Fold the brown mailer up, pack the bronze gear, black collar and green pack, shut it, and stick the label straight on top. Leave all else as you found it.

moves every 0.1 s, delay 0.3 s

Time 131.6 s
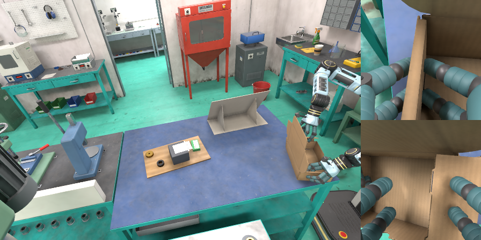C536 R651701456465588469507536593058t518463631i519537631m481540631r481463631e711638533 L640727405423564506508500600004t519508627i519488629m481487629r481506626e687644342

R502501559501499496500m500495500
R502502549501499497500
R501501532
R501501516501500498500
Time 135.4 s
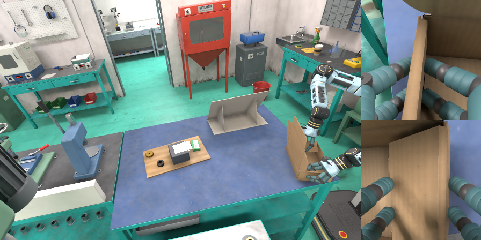C536 R654722455466593484518523596052t518466631i519534631m481537631r481464631e703643527 L640727405423564506508501600004t519508627i519489629m481487629r481506626e687644342

R494506501510501508500t500503500i500492499m500491499r500507499
R495506501509500508500t500503500i500492499m500491499r500507499
R497506502506500509500t500510499i500485497m500484497r500513498
R499506502504500511500t500510499i500484497m500483497r500514498
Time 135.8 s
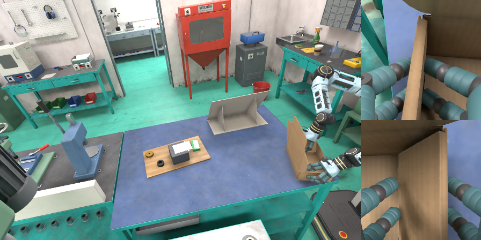C536 R652725456458591502518507598044t518470630i519530630m481531630r481470630e697640518 L640727405423564506508501600004t519508627i519489629m481487629r481506626e687644342

R502505502503500513500t500510498i500484496m500483496r500514497
R503504501503500515500t500506498i500485496m500484496r500512497
R503503499503499517500t500504499i500486496m500486496r500510497
R503503499502499518500i500489497r500506498
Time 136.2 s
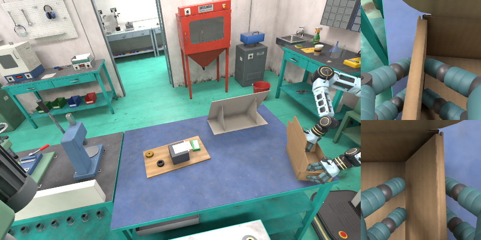C536 R651726457449585510519500598029t518479629i519524630m481524630r481478629e695640515 L640727405423564506508501600004t519508627i519489629m481487629r481506626e687644342

R503503499502499516500t500503499i500487495m500487495r500507497
R502503500501500514500t500500499i500490497m500490497r500503499
R501502501501500511500t500503499i500485494m500485495r500508497e496505493
R501503502501499509500t500501500i500489495m500489496r500505498
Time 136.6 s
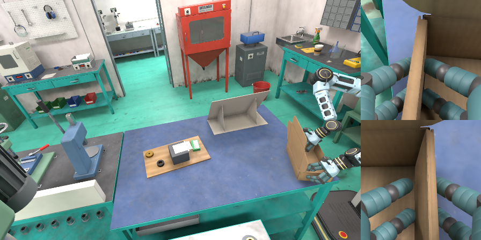C536 R651727459434574513518499598017t518485628i519518629m481518629r481487627e693642513 L640727405423564506508501600004t519508627i519489629m481487629r481506626e687644342

Rt500504499i500484493m500483493r500510496
Ri500483492m500483492r500510495
Rt500504498i500482492m500482492r500511495
Ri500482491m500481491r500511494
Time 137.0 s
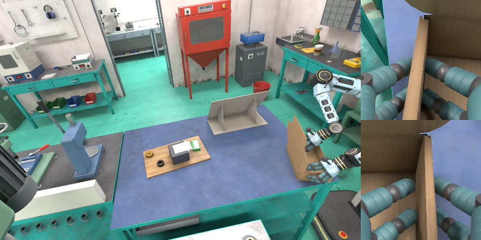C536 R651727459428568515520500598013t518487627i519517629m481517629r481489627e692643511 L640727405423563506508501600003t519509627i519489629m481487629r481506626e687644342

R501504501t500503499i500481491m500481491r500512494
Rt500502499i500480490m500480490r500512493
hold
hold
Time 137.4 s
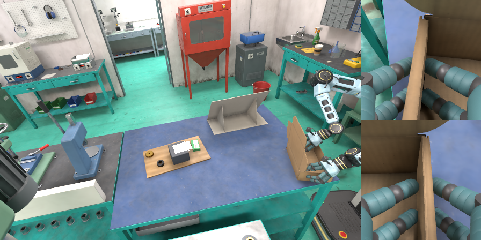C536 R651727459428568516521499598008t518491625i519515628m481515628r481491626e692643510 L640727405423563506508501600003t519509627i519489629m481487629r481506626e687644342

Rr500511494
hold
hold
R502502501
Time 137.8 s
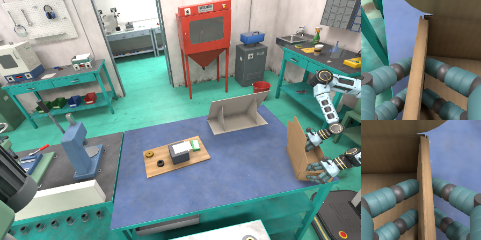C536 R651727460428568517522499598006t518492625i519514628m481515628r481491626e692643510 L640727405423563506508501600003t519509627i519489629m481487629r481506626e687644342

R503501501500496506500
hold
hold
Ri500482491
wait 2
R500501501499497498500
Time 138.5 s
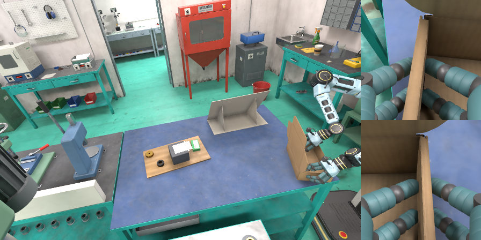C536 R652727460428568517522499597006t518492625i519514628m481514628r481491626e692643510 L640727405423563506508501600003t519509627i519489629m481487629r481506626e687644342

R499501501499499491500
R498500500498499491500m500482491
Rt500503499i500485492m500485492r500512493
Ri500488494m500486493r500513493
hold
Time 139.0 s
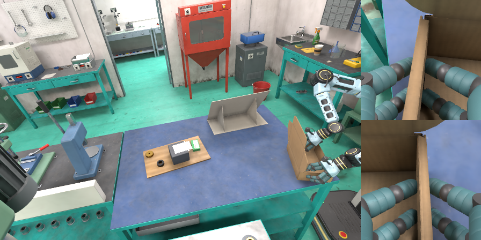C536 R652727460433572518523498597005t518490625i519511627m481512627r481490626e692642511 L640727405423563506508501600004t519509627i519489629m481487629r481506626e687644342

hold
R499503499501499504500t500499501i500495498m500493497r500506497
R499505499501498508500t500496502i500500501m500499499r500501500
R499508500501497512500t500494503i500504502m500503501r500497501
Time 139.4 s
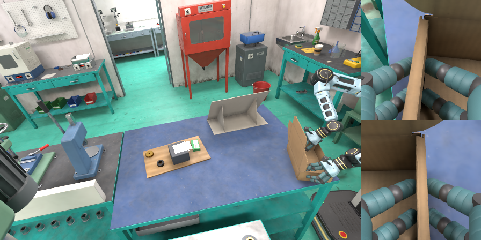C536 R652727460434574516522499598005t518490625i519511626m481512627r481490626e693641513 L640727405423563506509501600004t519509627i519489629m481487629r481506626e687645342

R499508500501497513500t500494502i500506502m500505501r500496501
R499510500t500499502i500497500m500497500r500500501
R499510501501498508500t500503501r500502501
Rt500502501i500496500m500496500r500501501
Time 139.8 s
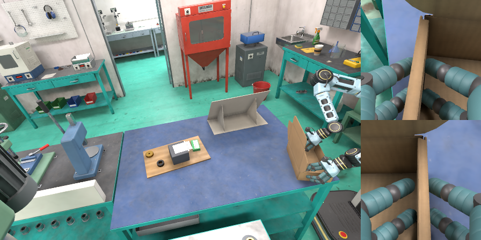C536 R651727460429569515520500598013t518486628i519514628m481514628r481488627e693643512 L640727405423563506508501600004t519509627i519489629m481487629r481506626e687645342

Rm500497500r500499501
Ri500498500m500498500
R499501499500500500500 L499501499500500500500
Rt500499500
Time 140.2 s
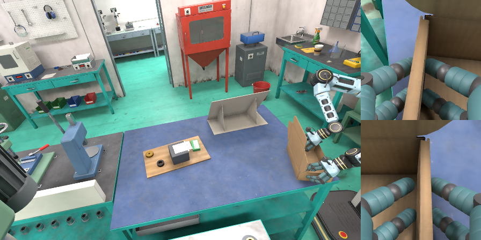C536 R651727460428568513519501598013t518486629i519515629m481515629r481488628e692643512 L640727405423563506508501600004t519509627i519489629m481487629r481506626e687645342

Rt500501500i500495499m500495499r500501500
Rt500502500r500502500
Rt500502500
hold
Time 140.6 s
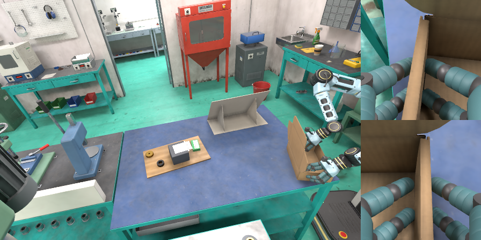C536 R651727460430570513519501598014t518486629i519516630m481516630r481486629e693642513 L640727405423564505508502600003t518509627i519489629m481487629r481506626e687644343

Rm500496499
Ri500496499
Rt500499500
Rr500501500
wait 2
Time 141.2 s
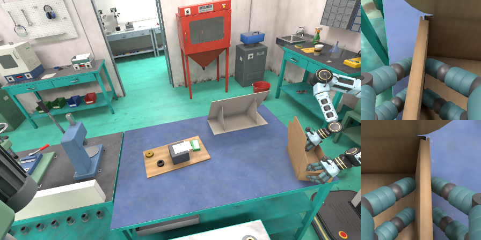C536 R651727460429569513519501598013t518487629i519515630m481515630r481486629e693643513 L640727405423564505508501600004t518509627i519489629m481487629r481506626e687644342

hold
R499501500
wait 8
R500502500500500501500
R500503502500500497500t500505498i500489496m500489496r500509497
R499505504500499492500t500512495i500478490m500478490r500520491e504504510
R499506504499499490500t500516492i500472484m500472484r500526485e505506513
R499505502499499491500i500475486m500475486r500522487e504508512
R499505501499500494500i500477487m500477487e502507507
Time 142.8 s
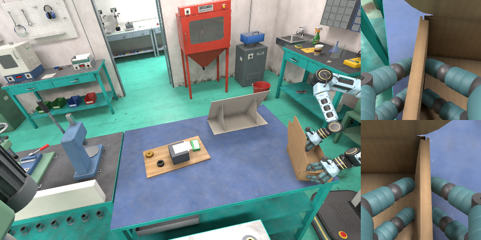C536 R651727460429570513519501598011t518487629i519515630m481515630r481487629e693642513 L640727405423564505508501600004t518509627i519489629m481487629r481506626e687644343

Re501506504
hold
hold
hold
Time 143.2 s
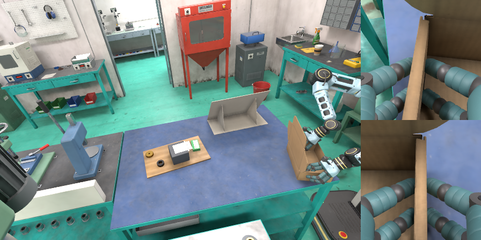C536 R651727461436576512519500598003t519491627i519510628m481510628r481490628e695644517 L640727405423564505508501600004t518509627i519489629m481487629r481506626e687644343

hold
R500507500501500502500
R500508500502500507500
R500510500502500511500
R500510500502500512500
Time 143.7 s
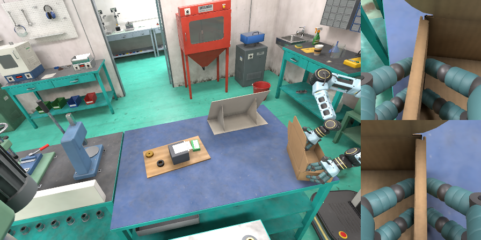C536 R651727461436576512519500598003t519491627i519510628m481510629r481491628e695644517 L640727405423564505508501600004t518509627i519489629m481487629r481506626e687644343

hold
R500511500501500507500
hold
hold
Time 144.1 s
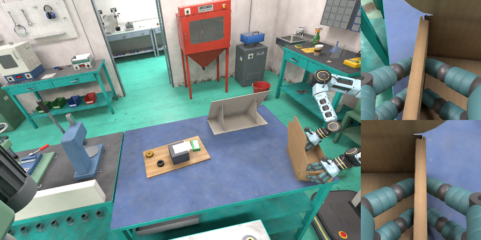C536 R651727461429570513519500598004t518490628i519510628m481510628r481491628e694646516 L640727405423564505508501600004t518509627i519489629m481487629r481506626e687644343

hold
hold
Rt500509496i500482491m500482491r500516492
Rt500506498i500486494m500486494r500512495
Rt500504499i500489495m500490495r500509496
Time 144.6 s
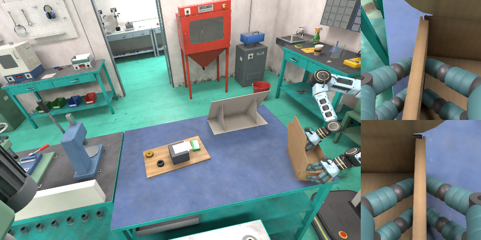C536 R651727460429570512518501598004t518490628i519510628m481510628r481491628e694646516 L640727405423564505508501600004t518509627i519489629m481487629r481506626e687644343

Rt500503499i500492496m500492496r500506497
Rt500502499i500493497m500493497r500505498
Rt500501500i500494498m500494498r500503499
Ri500495498m500495498
Rm500495499r500502499
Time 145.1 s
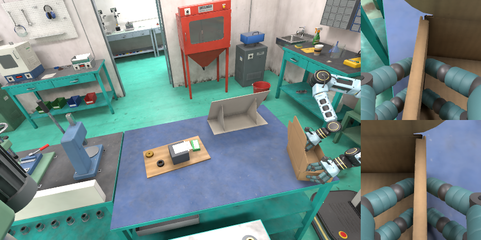C536 R651728460429569512518501598005t518490628i519511629m481511628r481490628e694646516 L640727405423564505508501600004t518509627i519489629m481487629r481506626e687644343

Rt500501500i500496499m500496499
Rt501500500r500501500
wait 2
R499505501502500505500t500505498i500488495m500488495r500509496
R499501500501500503500t499512494i500478488m500478488r500519489
Rt499514493i500475486m500475486r500522487
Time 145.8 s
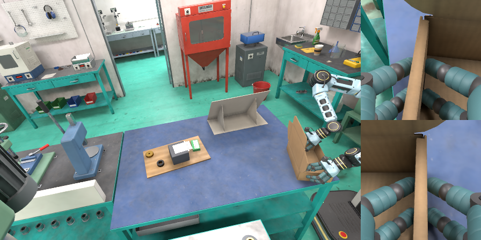C536 R651728460429570512518501598007t519489629i519512629m481512629r481490628e694646516 L640727405423564505508501600004t518509627i519489629m481487629r481506626e687644343

R499500500
R500496499i500476486 L500496499
R500490499 L500491499
R499481495500498503500 L501482495501499501500
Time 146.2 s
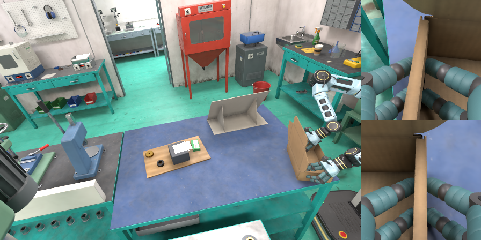C536 R651728460430570512518501598004t519491628i519511629m481511628r481491628e694646517 L640727405423564505508501600004t518509627i519489629m481487629r481506626e687644342

R497473490500496503500 L503474489501497500500
R494470480500493502500e502482494 L505470479501494500500
R490472472500491501500 L506471470500491500500
R487478466500490501500 L506479466500489500500
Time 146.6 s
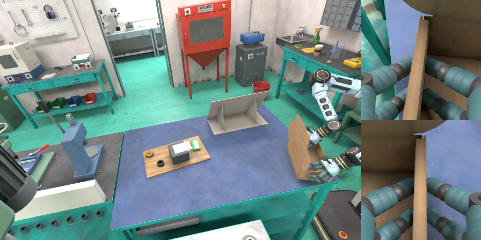C536 R650724460429569512518501598004t518491628i519510628m481510628r481491628e694645517 L640724404423563505508501600003t518509627i519489629m481487629r481507627e688643341

R487486466500490501500 L506486466500489499500e516501473
R490492474500491501500 L505493474500491499500e511507479
R494496482 L504497482e508507485
L503499491500497500500
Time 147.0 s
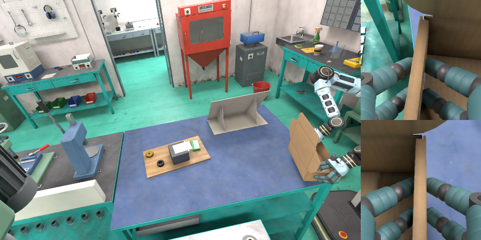C536 R647715451427568505508501600004t518491628i519510628m481510628r481491628e695639514 L641715394422563498498501600003t518509627i519489629m481487629r481507627e693638334

R500500497500498501500
hold
R501500500
hold
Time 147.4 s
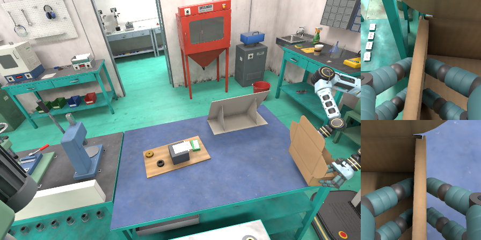C536 R644714445427568501502501600004t518491628i519510628m481510628r481491628e693639510 L642714388423563493492501600003t518509627i519489629m481487629r481507627e696639328

hold
B500499500
B499497501
Lr500480488 B498493502
B496488503
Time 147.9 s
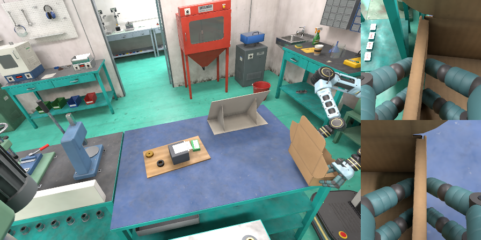C536 R644714445427568501501501600004t518491628i519510628m481510628r481491628e693639510 L642714388423563493492501600003t518509627i519489629m481487629r481507627e696639328

B495484504
B494480505
B493477506
B492473507
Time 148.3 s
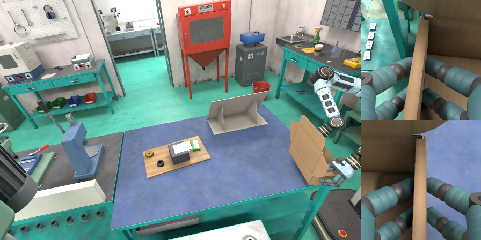C536 R645714447427568500501500600004t518491628i519510628m481510628r481491628e693639513 L643714390423563493491501600003t518509627i519489629m481487629r481507627e697639330

B491469508
B490465509
B488461510
B487458511
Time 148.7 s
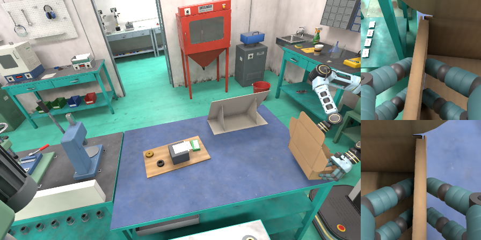C536 R648714455427568499499501600004t518491628i519510628m481510628r481491628e695639521 L647714398423563491489501599003t518509627i519489629m481487629r481507627e702639338

Ri499477487m499477487r499522487 B486455512
B486451513
Ri499477487m499476487r499522487 B485448514
Ri499477487m499476487r499522487 B484445514
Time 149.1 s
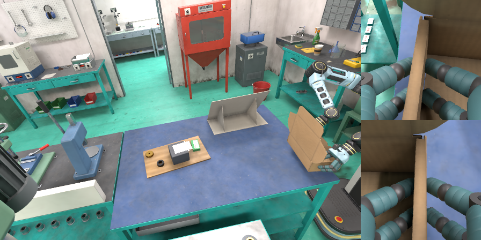C536 R652714468427568497496501600004t518491628i519510628m481510628r481491628e697639534 L653714411423563489486501599003t518509627i519489629m481487629r481507627e709639352

Rt501513493i499477487m499476486r499522487 B483443515
B482440515
B482437516
Ri499477487m499476486r499522487 B481435517
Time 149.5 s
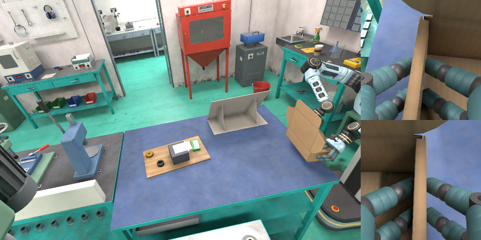C536 R657714485427568494492501600004t518491628i519510628m481510629r481491628e699639552 L660714428424563486482501598003t518509627i519489629m481487629r481507627e718639371

Ri499477487m499476486r499522487 B480433518
Ri499477487m499476486r499522487 B479431518
Ri499477487m499476486r499522487 B479429518
Ri499477487m499476486r499522487 B479428519
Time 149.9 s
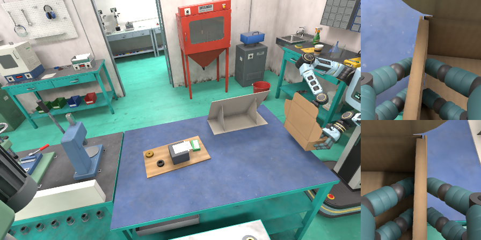C536 R662714505428568490487501599004t519491628i519510628m481510629r481491628e701639574 L668714449424563482478501597003t518509627i519489629m481487629r481507627e729639394

Ri499477487m499476486r499522487 B479427519
B479425519
B478424519
B478424520
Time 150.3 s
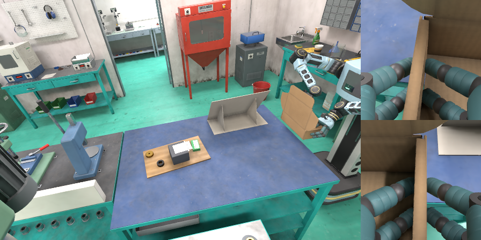C536 R667714529428568486482501598004t519491628i519510628m481510629r481491628e702639600 L676714473425563478473501596003t518509627i519489629m481487629r481507627e739639421

B478424520
B478423520
Li499523486r499480487 B477423520
B478423520
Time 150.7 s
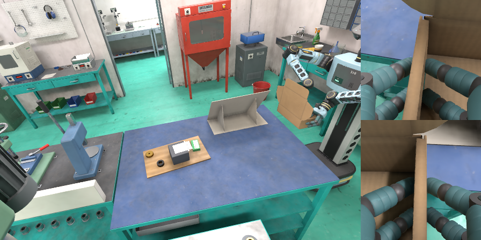C536 R670714555429568482476501597004t519491628i519510628m481510629r481491628e702639627 L683714499427563474467501594003t518509627i519489629m481487629r481507627e749639450

B478424520
B478424520
B478425519
B479426519
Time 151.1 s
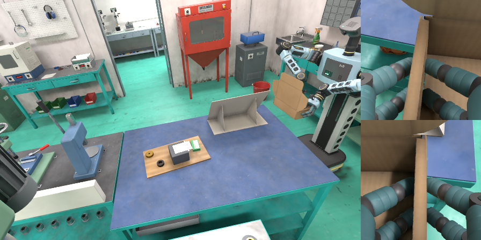C536 R672714580430568478471501596004t519491628i519510628m481510629r481491628e700639654 L688714526428563470462501592003t518509627i519489629m481487629r481507627e757639481

B479428519
B479429519
B480431518
B480433517
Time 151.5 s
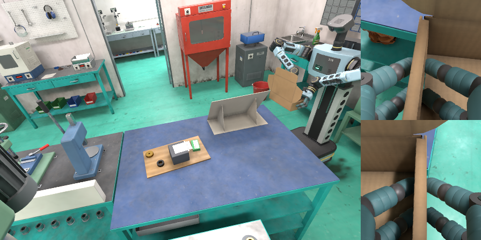C536 R673714606431568474466501594004t519491628i519510628m481510629r481491628e696639681 L692714552430563466457501590003t518509627i519489629m481487629r481507627e763639511

B481435517
B481437516
B482439516
B483442515
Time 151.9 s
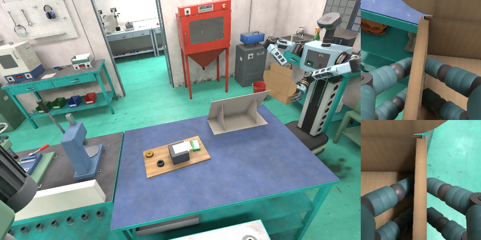C536 R672714629433568471461501592004t519491628i519510628m481510629r481491628e691639706 L694714576432563462452501588003t518509627i519489629m481487629r481507627e767639539

B484445514
B485448513
B486451513
B486454512
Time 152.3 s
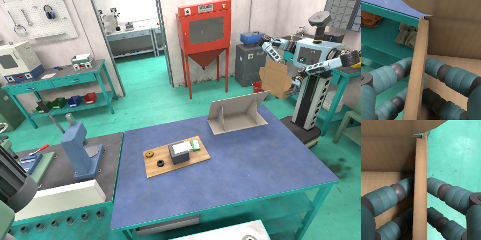C536 R671714649434568468457501590004t519491628i519510628m481510629r481491628e686639727 L695714597434563459448501586003t518509627i519489629m481487629r481507627e769639565

B487457511
B488461510
B490465510
Rt500512494i499477487m499476485r499522486 B490469508
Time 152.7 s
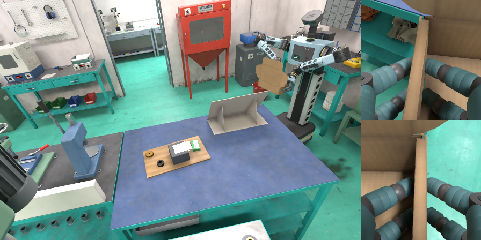C536 R669714665436568466453501588004t519491628i519510628m481510629r481491628e681639744 L694714614435563457445501584003t518509627i519489629m481487629r481507627e770639585

B491472507
B493476506
B494480506
B495484504
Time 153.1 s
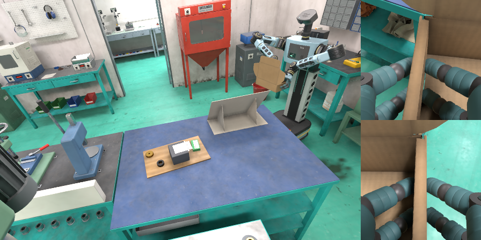C536 R667714677436568464451501587004t519491628i519510628m481510629r481491628e677639757 L694714627437563455443501582003t518509627i519489629m481487629r481507627e771639600

B496488503
B498492502
B499496501
B501498501
